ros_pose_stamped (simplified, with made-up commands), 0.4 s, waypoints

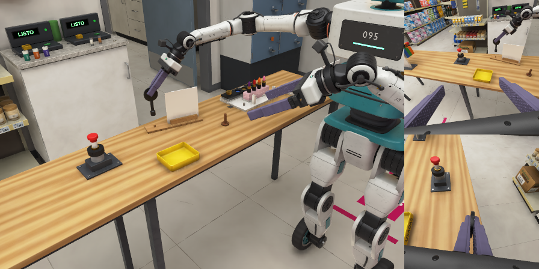R 572 -664 976, 64 -19 -74, -28 -96 0, 7. L 574 -57 1130, 32 -80 -50, -93 -37 0, 128. Base. Camera 1216 485 1531, -53 -67 -51, -77 64 -4
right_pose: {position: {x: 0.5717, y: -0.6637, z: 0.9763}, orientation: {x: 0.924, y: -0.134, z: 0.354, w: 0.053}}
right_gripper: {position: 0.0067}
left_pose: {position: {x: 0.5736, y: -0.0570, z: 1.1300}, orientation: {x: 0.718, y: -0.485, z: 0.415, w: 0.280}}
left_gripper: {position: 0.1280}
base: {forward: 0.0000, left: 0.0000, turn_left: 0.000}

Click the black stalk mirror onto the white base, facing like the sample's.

right_pose: {position: {x: 0.5712, y: -0.6633, z: 1.0956}, orientation: {x: 0.924, y: -0.134, z: 0.354, w: 0.052}}
right_gripper: {position: 0.0004}
left_pose: {position: {x: 0.5736, y: -0.0567, z: 1.1299}, orientation: {x: 0.718, y: -0.484, z: 0.415, w: 0.280}}
base: {forward: -0.0002, left: 0.0000, turn_left: 0.000}
